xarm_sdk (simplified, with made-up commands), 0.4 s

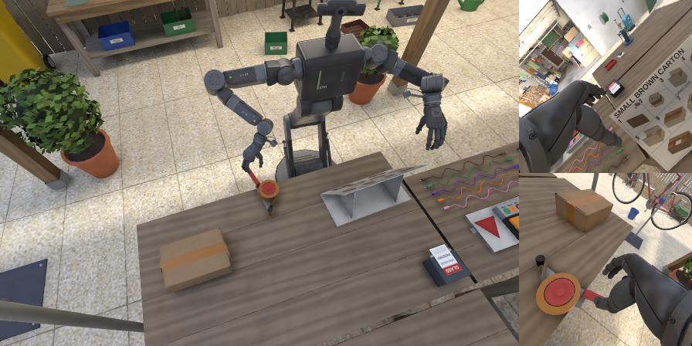R 311 -439 153, 23 8 -97, 33 -94 0, 48, tips 15 17 125, 21 81 125, 4 81 125, -9 31 72, -24 30 76. L 468 268 365, 24 -3 -97, -96 14 -24, 94, tips 15 7 124, 21 -101 126, 4 -101 126, -13 -102 122, -27 -99 105. Base. Camera 1059 -505 1281, -53 6 -84, 19 98 -5
right.set_servo_cartesian([310.6, -439.3, 152.9, -179.9, -14.0, 19.3])
right.set_gripper_position(429)
right.move_thumb(15.3, 17.1, 124.6)
right.move_index(21.3, 80.6, 125.1)
right.move_middle(4.0, 80.5, 125.4)
right.move_ring(-9.2, 31.3, 72.0)
right.move_little(-23.9, 29.8, 75.5)
left.set_servo_cartesian([468.3, 268.2, 365.0, -166.1, 0.2, -98.0])
left.set_gripper_position(828)
left.move_thumb(14.8, 7.4, 124.2)
left.move_index(21.3, -101.0, 125.7)
left.move_middle(3.5, -101.3, 125.5)
left.move_ring(-12.8, -101.6, 121.9)
left.move_little(-27.4, -99.2, 105.0)
base.move(0.0, 0.0, 0.0)

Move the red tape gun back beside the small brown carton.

right.set_servo_cartesian([307.2, -442.0, 81.9, -179.9, -14.0, 19.3])
right.set_gripper_position(434)
right.move_thumb(15.2, 17.2, 124.6)
right.move_index(21.3, 80.8, 125.4)
right.move_middle(4.0, 80.5, 125.9)
right.move_ring(-9.2, 31.2, 71.5)
right.move_little(-27.0, 30.4, 76.8)
left.set_servo_cartesian([468.4, 268.1, 364.9, -166.1, 0.2, -98.0])
left.set_gripper_position(830)
left.move_thumb(14.6, 7.4, 124.1)
left.move_middle(3.2, -101.9, 125.2)
left.move_ring(-12.8, -101.7, 121.9)
left.move_little(-27.6, -100.5, 104.6)
base.move(0.0, -0.1, 0.0)
